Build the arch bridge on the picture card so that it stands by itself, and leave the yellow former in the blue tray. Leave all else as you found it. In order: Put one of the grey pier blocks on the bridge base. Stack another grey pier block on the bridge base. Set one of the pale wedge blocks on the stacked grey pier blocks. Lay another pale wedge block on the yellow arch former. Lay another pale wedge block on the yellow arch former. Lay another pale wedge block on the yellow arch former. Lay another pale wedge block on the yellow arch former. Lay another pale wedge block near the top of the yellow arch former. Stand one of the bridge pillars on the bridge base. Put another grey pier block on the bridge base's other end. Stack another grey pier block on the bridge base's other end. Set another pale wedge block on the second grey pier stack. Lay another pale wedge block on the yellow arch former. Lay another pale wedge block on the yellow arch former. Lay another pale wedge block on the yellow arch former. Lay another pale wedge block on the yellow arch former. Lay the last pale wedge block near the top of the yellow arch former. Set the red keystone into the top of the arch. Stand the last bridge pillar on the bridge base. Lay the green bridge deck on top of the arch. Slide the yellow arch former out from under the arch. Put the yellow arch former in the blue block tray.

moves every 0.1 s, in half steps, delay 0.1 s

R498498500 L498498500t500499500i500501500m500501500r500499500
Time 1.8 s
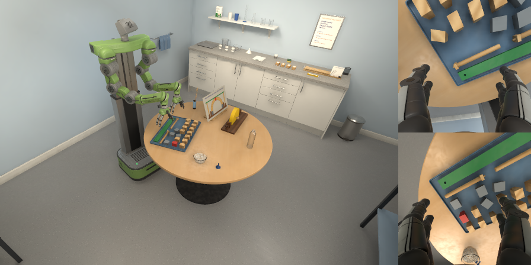C537 R437780656500600500570500572126t518426647i518574647m482574647r482426647e364734676 L459789725500600500430500428126t518574647i518426647m482426647r482574647e391741758

R491494491500502500500 L497506488500498500500t500494500i500506500m500506500r500494500
R482486476498508498500 L500518466500496500500t500488500i500512500m500512500r500488500
R471476455498514496500 L500532442500492500500t500489500i500512500m500512500r500488500
R461466435497518494500 L502542420500488498500t500491500i500511500m500511500r500489500
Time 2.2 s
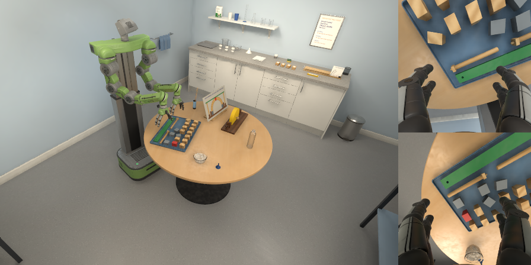C537 R435778653501600499572500569126t518426647i518574647m482574647r482426647e363734675 L459792720500600500432500427114t518565647i518435647m482435647r482565647e392742758

R452460425497522494500 L502550406500488498500t500494500i500511500m500511500r500489500
R448456418496524496500 L503552400498488500500t500495500i500511500m500511500r500489500
R447454414496524496500 L502552402498486500500t500495500i500511500m500511500r500489500
R447454414494524495500 L504550406498486498500t500493500i500511500m500511500r500489500
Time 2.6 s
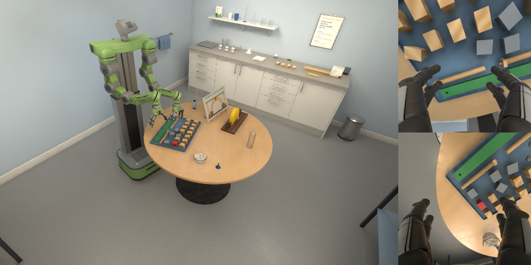C537 R426770636506600497582497556126t518426647i518574647m482574647r482426647e357733671 L460803700499600501439500421092t518557647i518448647m482448647r482552647e400744751

R447452414495526493500 L502542420496488498500t500492500i500511500m500511500r500489500
R447452414497526494500 L500530442496492498500t500491500i500512500m500512500r500488500
R445450414494526495500 L500518466t500491500i500510500m500510500r500490500
R445452416494524495500 L499506488498498500500t500491500i500505500m500505500r500495500
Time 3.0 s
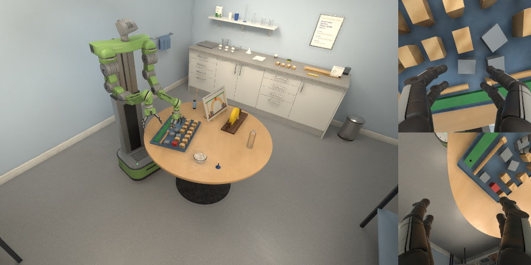C537 R415760617510599493591494540126t518426647i518574647m482574647r482426647e353730665 L461811685500600501445501417069t518547647i518461647m482461647r482539647e408744742

R446450418491524493500 Lt500492500i500504500m500504500r500496500
R448446420489522491500 Li500501500m500501500r500499500
R448446422487520491500 L498498502t500492499i500515497m500515497r500485497
R448444422483520490500 Lt500498500i500501500m500501500r500499500
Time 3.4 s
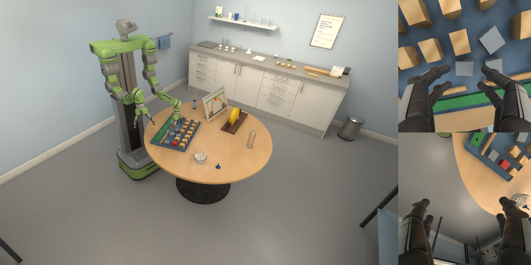C537 R404749599514598485596490525126t518426647i518574647m482574647r482426647e350726659 L461811684500600500445500416056t518538647i518466647m482466647r482534647e408744741

R448442422481520490500e487490472 Lt500493499i500507499m500507499r500493499
R446442424481520490500e487486472 Lt500499500i500494501m500494501r500506501
R448440424481518490500
R448440424481518490500
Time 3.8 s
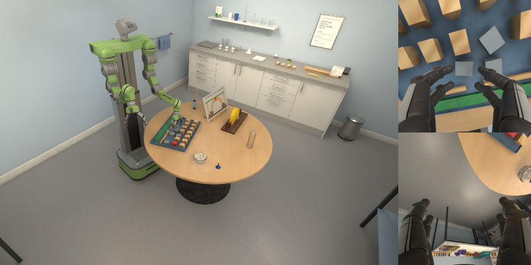C537 R393737581518594471598485512126t518426647i518574647m482574647r482426647e347724653 L461811684500600500445500416046t518532646i518470646m482470646r482530646e408744741

R448442424481518490500
R447442426481520488500
R443442430481520490500
R437444433481520490500
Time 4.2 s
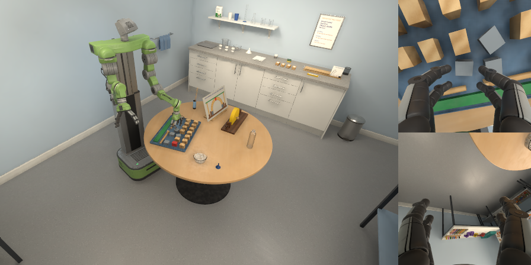C537 R383725564521587456597478501126t518426647i518574647m482574647r482426647e345722645 L461811684500600500445500416050t518533646i518467647m482467647r482533647e408744741

R425450446483522492500
R411458462485524494500
R401468484486524497500
R395476501490524499500
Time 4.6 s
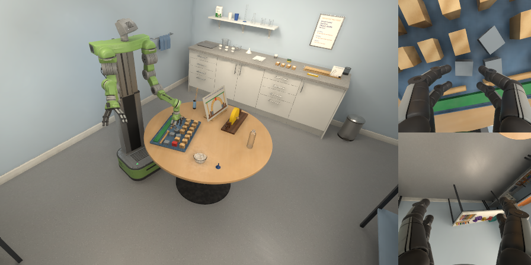C537 R366715553517581443595472488126t518426647i518574647m482574647r482426647e340720639 L461811684500600500445500416050t518533646i518467647m482467647r482533647e408744741

R392482511494524499500
R392484513496524500500
R392488515496524502500
R392488515496524502500
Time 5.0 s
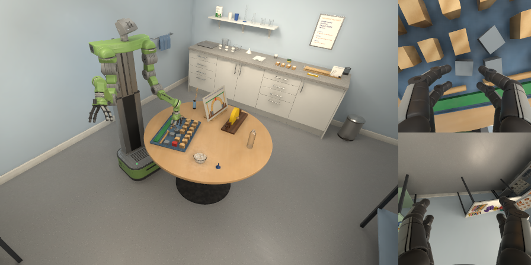C537 R343711554508578437592470474126t518426647i518574647m482574647r482426647e332722641 L461811684500600500445500416050t518533646i518467647m482467647r482533647e408744741

R392488515496524502500e466500513
R392486515496524502500e466496513 Le500506500
R392486515496524502500
R392486515496524502500
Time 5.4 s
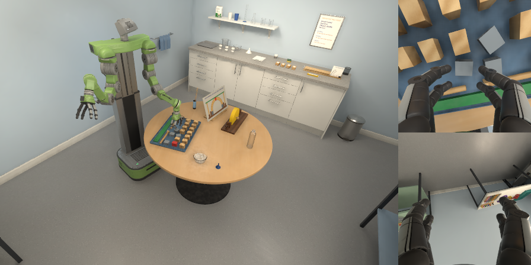C537 R319709556496576435586469459126t518426647i518574647m482574647r482426647e324723644 L461812684500600500445500416050t518533646i518467647m482467647r482533647e408744741

R392484515496524502500
R392488515496524502500
R392488515496524502500
R394486515496524502500
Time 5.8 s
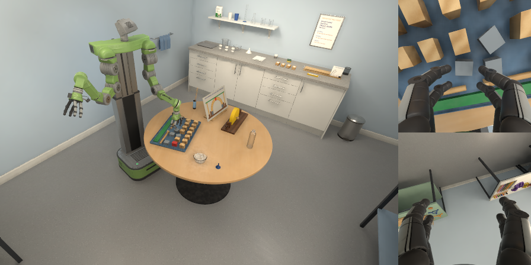C537 R296707558485574434578468446126t518426647i518574647m482574647r482426647e316723644 L461811684500600500445500416050t518533646i518467647m482467647r482533647e408745741

R398486515496524502500
R404486514496522502500
R420490512496518502500
R443490510496512502500
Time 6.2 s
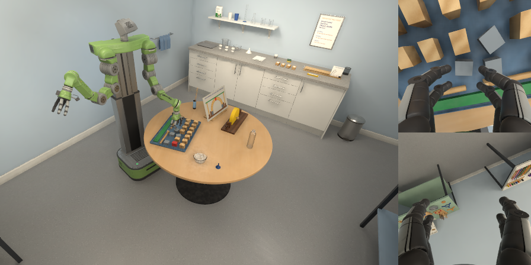C537 R274704561474572435569466435126t518426647i518574647m482574647r482426647e308722643 L461811684500600500445500416050t518533646i518467647m482467647r482533647e408745741

R467494509498508500500
hold
hold
hold
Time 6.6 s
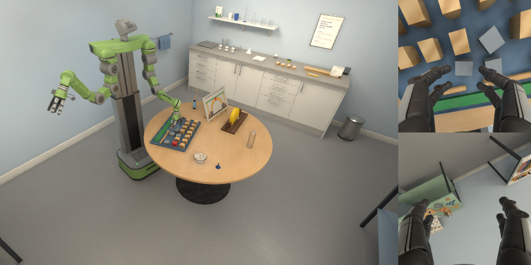C537 R268703561471571436565465433126t518426647i518574647m482574647r482426647e304721643 L461811684500600500445500416050t518533646i518467647m482467647r482533647e408745741

hold
hold
R499496506 L500498504
hold
hold
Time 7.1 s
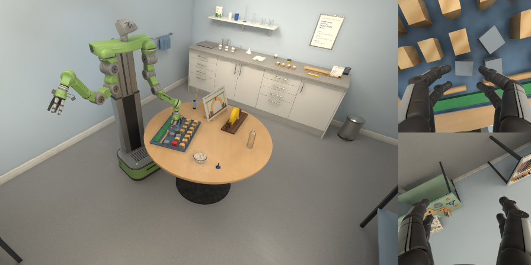C537 R268703562471571436565466433126t518426647i518574647m482574647r482426647e304721643 L461811684500600500445500416050t518533646i518467647m482467647r482533647e408745741

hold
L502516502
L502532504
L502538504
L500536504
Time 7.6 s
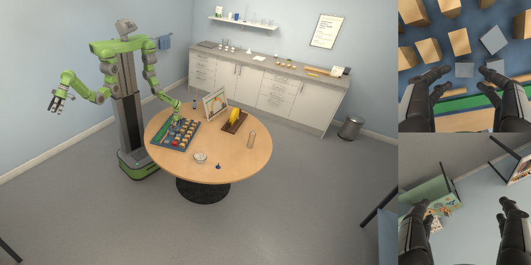C537 R268703562471571436565466433126t518426647i518574647m482574647r482426647e304721643 L461815684500600500445500416050t518533646i518467647m482467647r482533647e409745741

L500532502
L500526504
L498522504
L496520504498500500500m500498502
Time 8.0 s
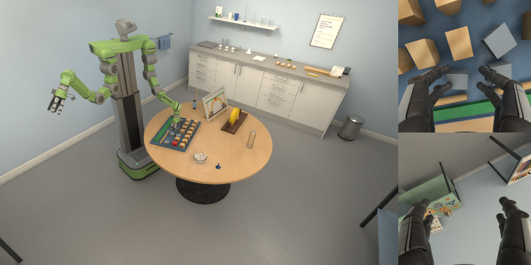C537 R268703562471571436565465433126t518426647i518574647m482574647r482426647e304721643 L462820684500600501445501416050t518533646i518467647m482468645r482533647e409746740

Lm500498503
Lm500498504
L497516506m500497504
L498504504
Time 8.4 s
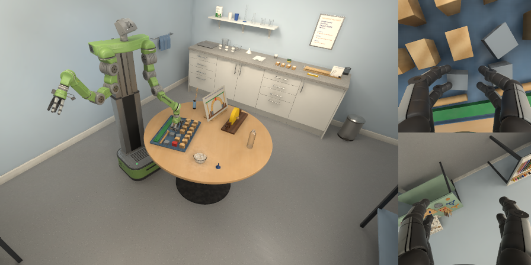C537 R268703562471571436565465433126t518426647i518574647m482574647r482426647e304721643 L462820684501600501445502416050t518533646i518467647m482468644r482533647e409746739

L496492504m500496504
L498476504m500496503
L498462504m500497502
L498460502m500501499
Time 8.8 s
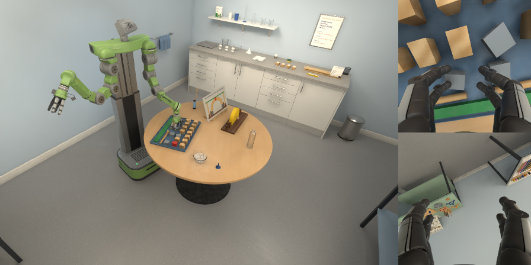C537 R268703561471571436565466433126t518426647i518574647m482574647r482426647e304721643 L461818685501600501445501416050t518533646i518467647m482465648r482533647e409746740

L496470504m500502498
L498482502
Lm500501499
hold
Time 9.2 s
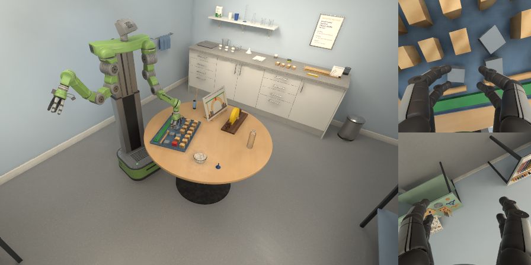C537 R268703562471571436565465433126t518426647i518574647m482574647r482426647e304721643 L461811685501600500445500416050t518533646i518467647m482466647r482533647e408745741

hold
L502480500t500503500i500497500m500498500r500503500
L504458498500498502500i500496500m500497500r500504500
L504452498500496502500i500497500r500503500
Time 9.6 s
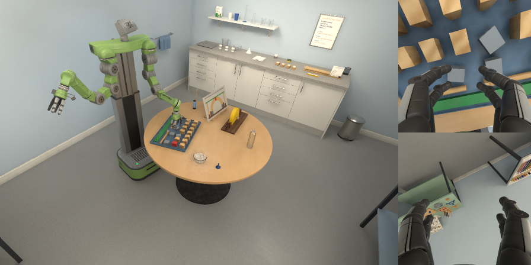C537 R268703561471571436565466433126t518426647i518574647m482574647r482426647e304721643 L461810684500600500445500416051t518534646i518467647m482466647r482533647e408744741

L504458498
L504474500
hold
hold
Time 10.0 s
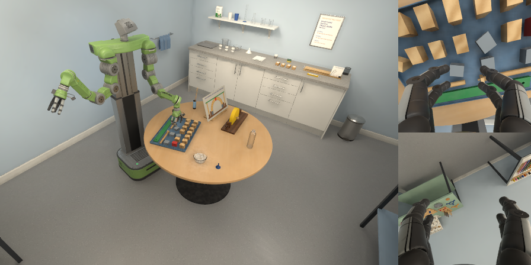C537 R268703562471571436565466433126t518426647i518574647m482574647r482426647e304721643 L462801684500600500447500415056t518536646i518464647m482464647r482536647e409742740

hold
B499501499
B493507494
B484518485
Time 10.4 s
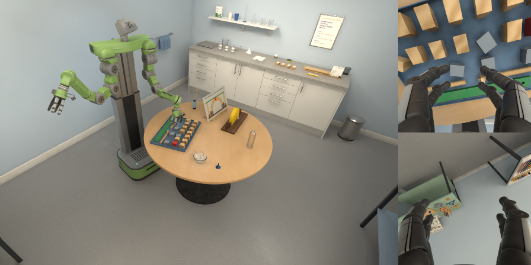C537 R268703562471571436565466433126t518426647i518574647m482574647r482426647e304721643 L462802684500600500447500415056t518536646i518464647m482464647r482536647e409741740

B476528478
B474530477
B479523482
B490512491
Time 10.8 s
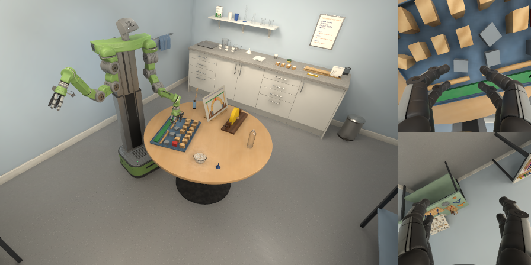C537 R259703579468571437562466429126t518426647i518574647m482574647r482426647e300721659 L460801690500600500442500418056t518536646i518464647m482464647r482536647e410742750

hold
hold
hold
hold
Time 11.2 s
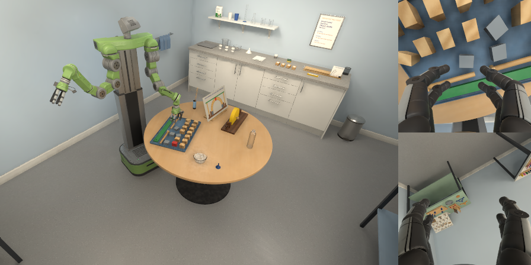C537 R257703585467571438561465428126t518426647i518574647m482574647r482426647e299721663 L459802693500600500441500419056t518536646i518464647m482464647r482536647e411741752

hold
hold
hold
hold
